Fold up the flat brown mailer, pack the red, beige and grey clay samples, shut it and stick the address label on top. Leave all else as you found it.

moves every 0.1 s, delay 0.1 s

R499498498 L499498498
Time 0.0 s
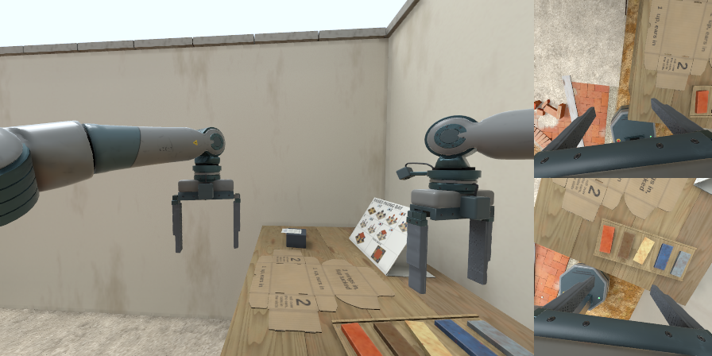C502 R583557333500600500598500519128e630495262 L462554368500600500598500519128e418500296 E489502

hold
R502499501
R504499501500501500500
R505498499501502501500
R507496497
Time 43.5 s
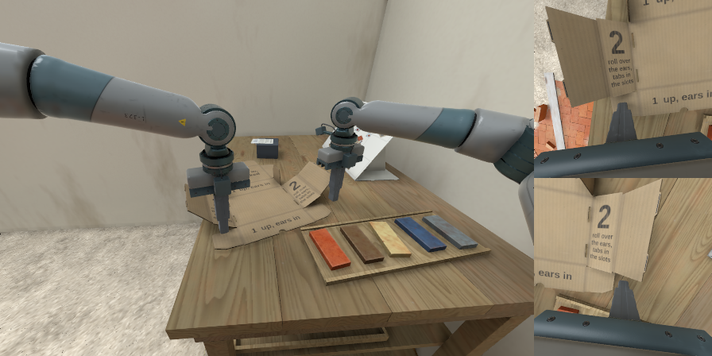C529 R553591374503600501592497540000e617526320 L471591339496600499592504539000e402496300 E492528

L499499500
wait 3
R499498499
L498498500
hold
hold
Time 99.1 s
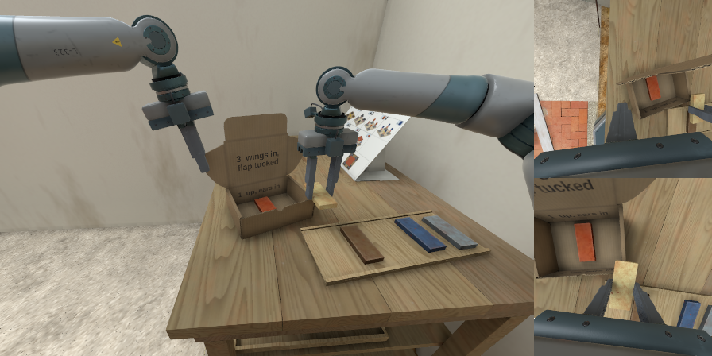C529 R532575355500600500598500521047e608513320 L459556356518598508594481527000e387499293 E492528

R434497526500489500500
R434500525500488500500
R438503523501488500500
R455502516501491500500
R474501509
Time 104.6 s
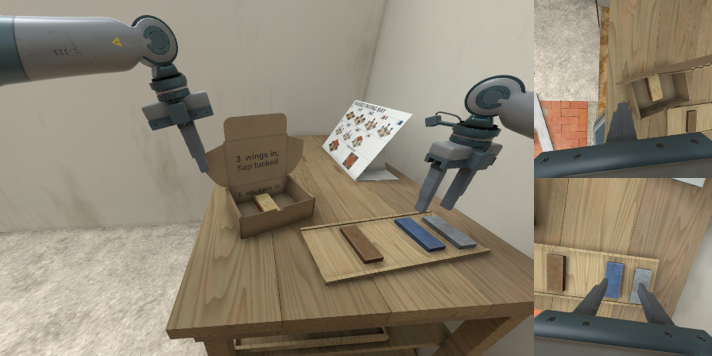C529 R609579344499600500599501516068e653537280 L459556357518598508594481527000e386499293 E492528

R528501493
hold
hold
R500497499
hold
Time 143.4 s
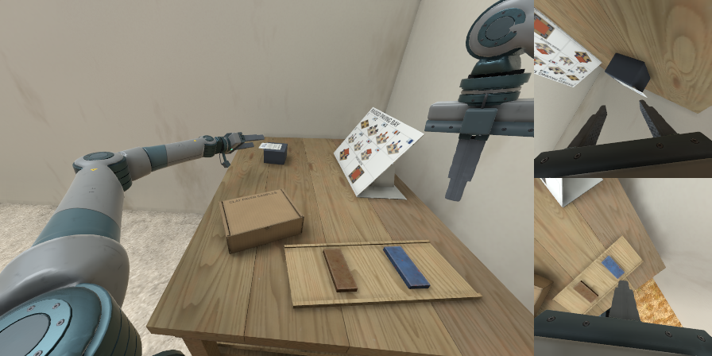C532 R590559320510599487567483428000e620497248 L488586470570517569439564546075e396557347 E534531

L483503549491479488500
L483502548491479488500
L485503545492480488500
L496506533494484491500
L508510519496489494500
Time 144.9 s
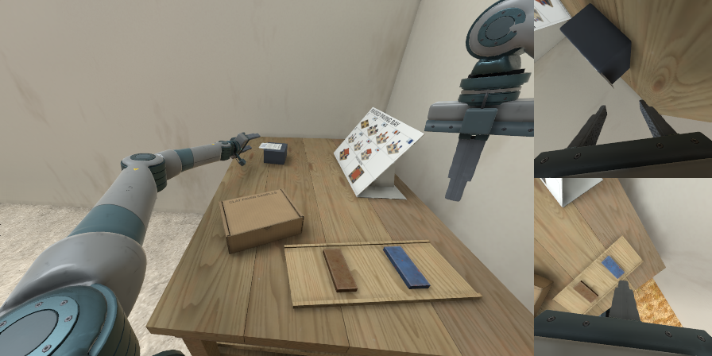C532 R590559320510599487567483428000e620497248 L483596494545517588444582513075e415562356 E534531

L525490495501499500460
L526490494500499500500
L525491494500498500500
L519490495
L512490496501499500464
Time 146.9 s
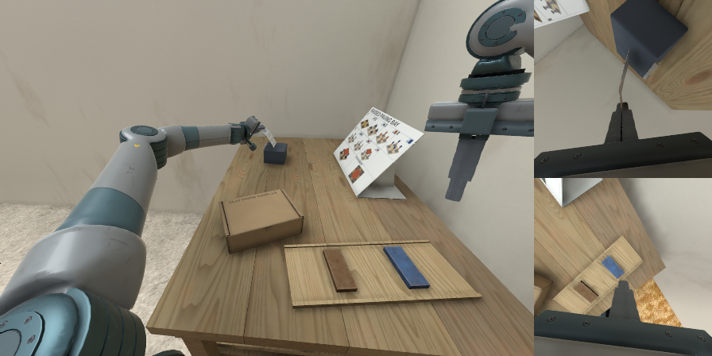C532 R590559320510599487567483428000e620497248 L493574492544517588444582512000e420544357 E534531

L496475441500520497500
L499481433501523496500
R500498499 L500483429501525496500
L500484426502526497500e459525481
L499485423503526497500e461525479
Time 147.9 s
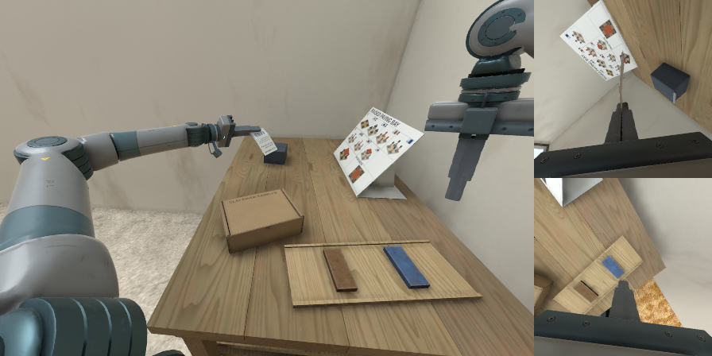C532 R590559321510599487567483428000e620497249 L491563440586509550466583544000e383544337 E534531

L494497419511518502500
L495498419512517502500
L495499419512517502500
L495500419511517503500
L498501420507516503500
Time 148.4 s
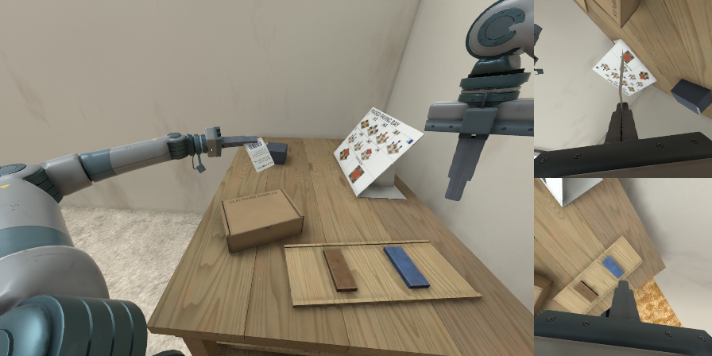C532 R590559321510599487567483428000e620498249 L489564411595504531477574563000e369554324 E534531

L501503420503515504500
L508507422496513505500
L513510423490511507500
L518513425484508508500
L520513430481506508500
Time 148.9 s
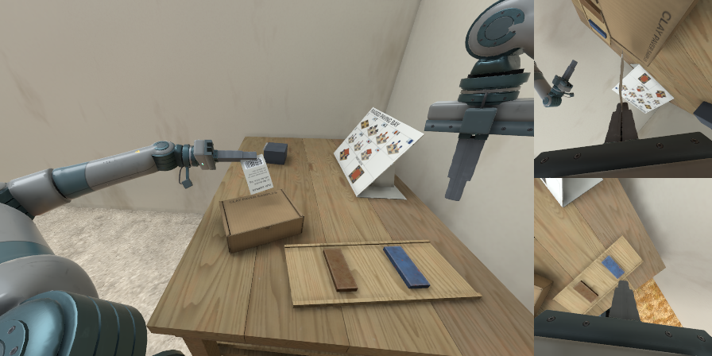C532 R590559321510599487567483428000e620498249 L491567381599509514484574565000e361559313 E534531

L515508449485504506500
L509503470491503504500
hold
hold
hold
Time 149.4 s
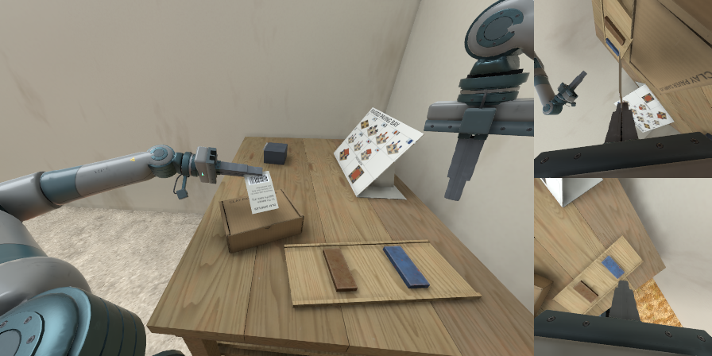C532 R590559321510599487567483428000e620498249 L496571367598517508481582554000e359559310 E534531

hold
L498508496500500500500e502507502
L495521496501499500500
L493527498
L494526502500499500500
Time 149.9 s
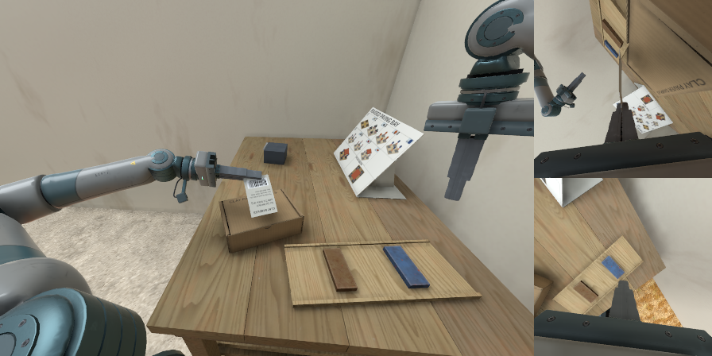C532 R590559321510599487567483427000e620498249 L495575366598517508481582554000e359560309 E534531

L495522506500499500500
L495520509
L495519509
L496519508
L497519506
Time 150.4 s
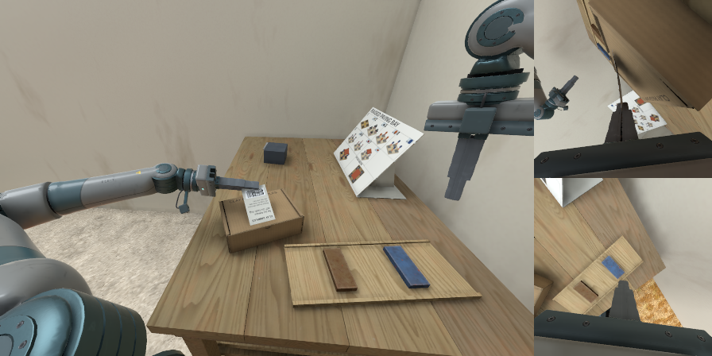C532 R590559321510599487567483428000e620498249 L492586370598517509481582554000e359561309 E534531

L497519504
L498513501
L499505499500500501514
hold
hold
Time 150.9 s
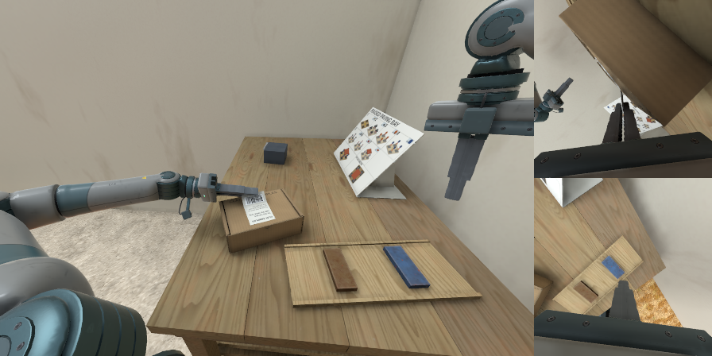C532 R590559321510599487567483428000e620498249 L492593372598517510480582554014e360562310 E534531

L500495497
hold
hold
hold
hold
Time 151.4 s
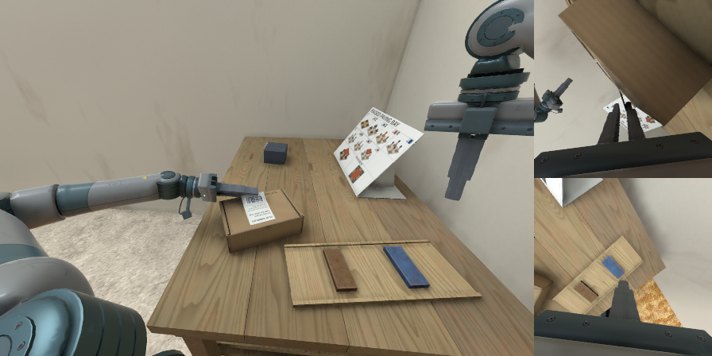C532 R590559321510599487567483428000e620498249 L492593372598518510480582554014e360562310 E534531

L501494496
L503494495
hold
hold
hold
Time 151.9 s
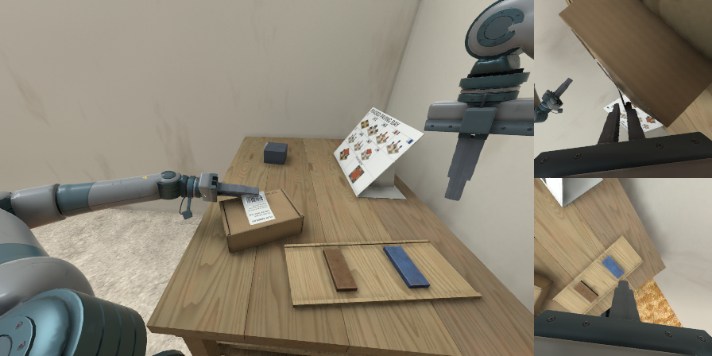C532 R590559321510599487567483428000e620498249 L492593372598518510480582554014e360562311 E534531

L500495496
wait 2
L497494505
L494492513
L492491520
L492489520
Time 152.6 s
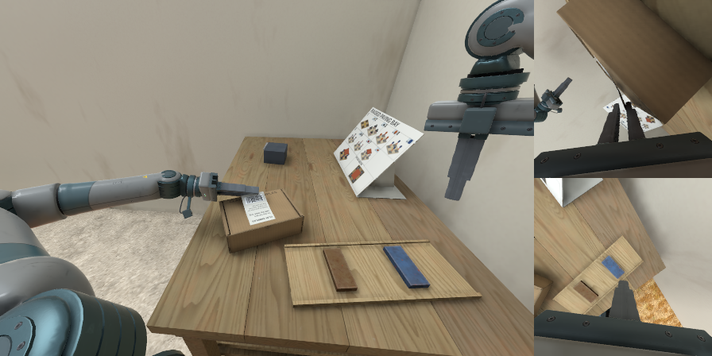C532 R590559321510599487567483428000e620498249 L492593374598518510480582554014e360561311 E534531

L496480509501502504500
L501472496502504509500
L504475488504506515500
L506484484505508519486
L506494485505509521500
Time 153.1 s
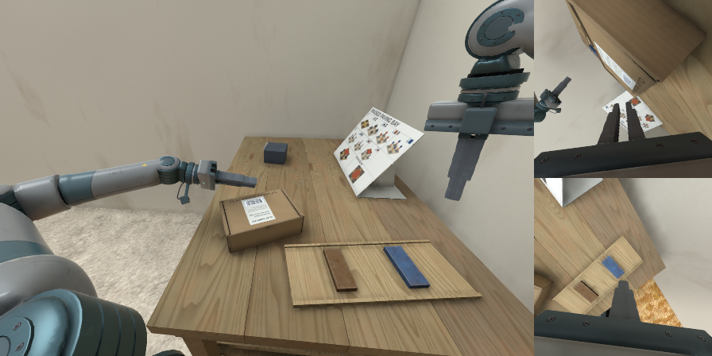C532 R590559321510599487567483428000e620498249 L490587377597525507476579557014e361560313 E534531

L505498486506509522500
L504500486506509522500
L504501486506509522500
L504501486506509522500
L504500486506509523500
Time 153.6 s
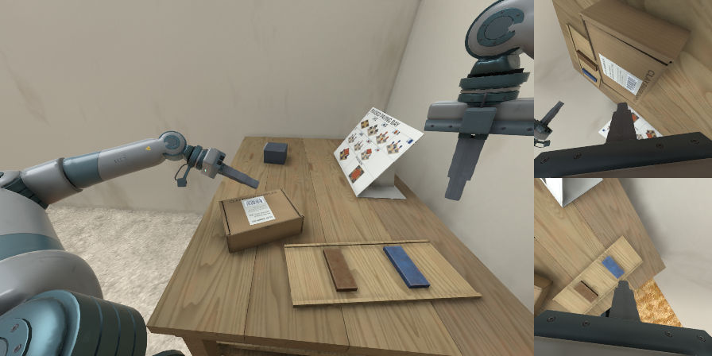C532 R590559321510599487567483428000e620498249 L492587372586552499462565566000e366556320 E534531

L503500487506509523500
L503499487506509523500e527481529
L503499487506509522500e530477529
L503499487506510522500e530477528
L502499487506510522500
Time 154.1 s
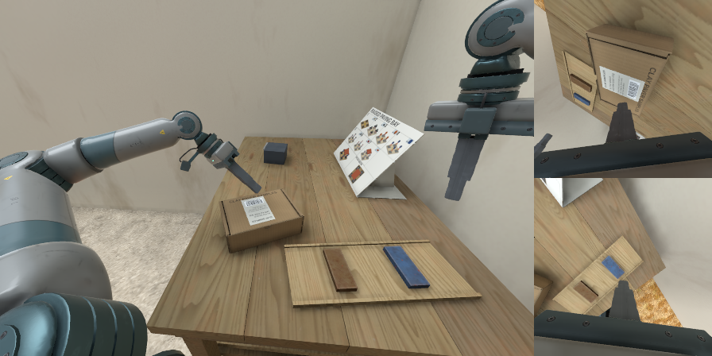C532 R590559321510599487567483428000e620498249 L493588367565575495454546576000e375548330 E534531

L501499488506509522500
L501498488506509522500
L501497488506509523500
L502497488506509523500
L502497488506509523500
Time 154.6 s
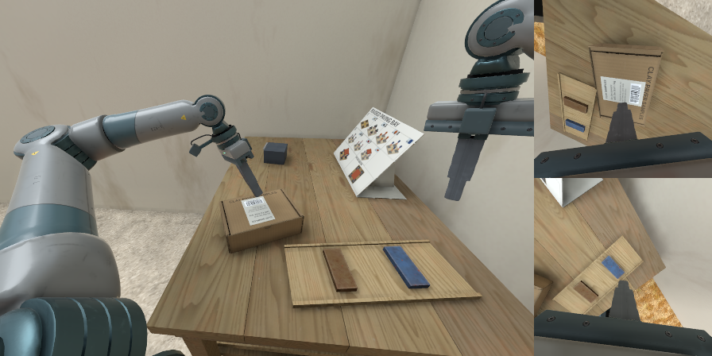C532 R590559321510599487567483428000e620498249 L493589363539592495453525585000e387537340 E534531

L502496488506509522500
L501498489506510522500
L501506490506509520500
L501513491505508518500e537493517
L501513493503505512500
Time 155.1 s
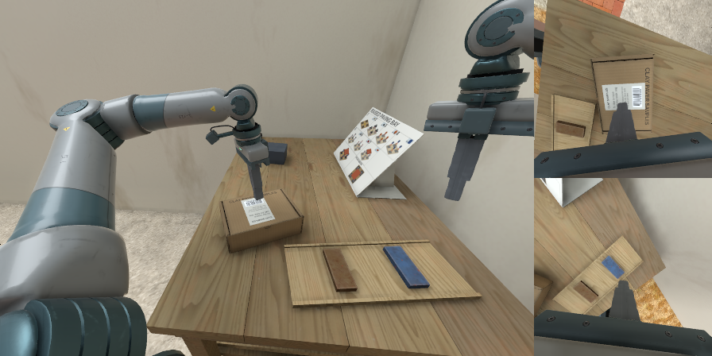C532 R590559321510599487567483428000e619497249 L493589359509600500461504592000e403526347 E534531

hold
hold
hold
hold
L501498498
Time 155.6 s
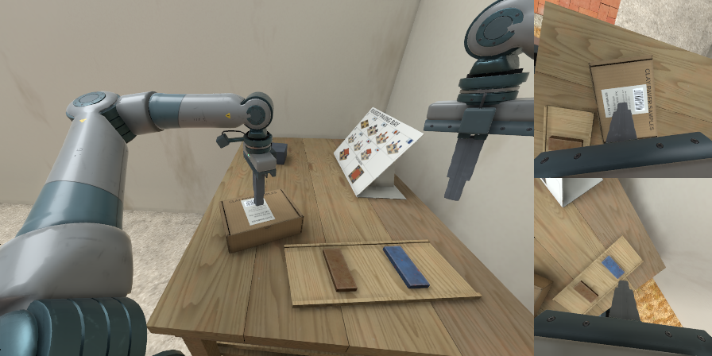C532 R590559321510599487567483428000e619497249 L493593358499600502465497593000e409523349 E534531

hold
hold
hold
L502497497
hold
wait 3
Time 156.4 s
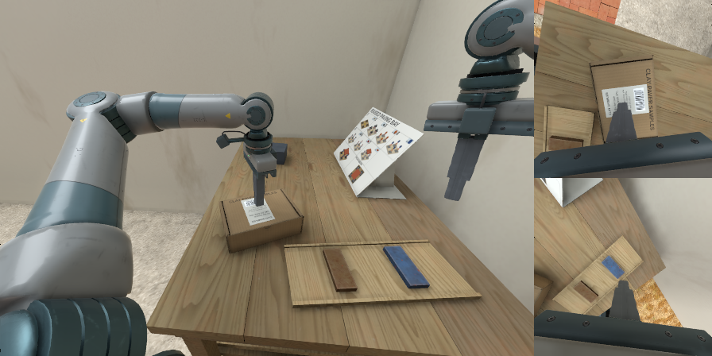C532 R590559321510599487567483428000e619497249 L493593358499600502465497593000e410523349 E534531

L497506502501502500510
L495515505501503500509
L494522505
L497522502
L499514500
L501505498
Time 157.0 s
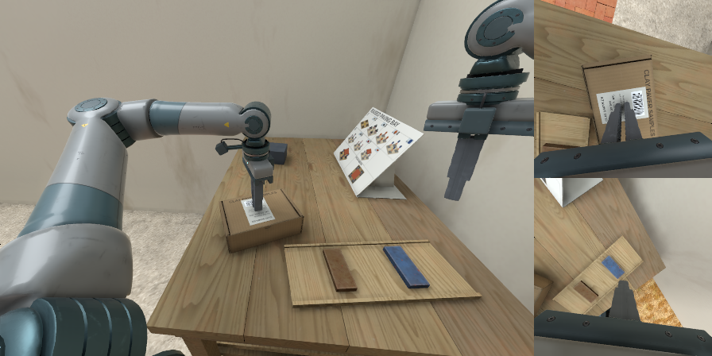C532 R590559321510599487567483428000e619497249 L492599359499600503467497594008e408527350 E534531

L501494498
L501485498
L501483498
L501487498500500500538
L501501498
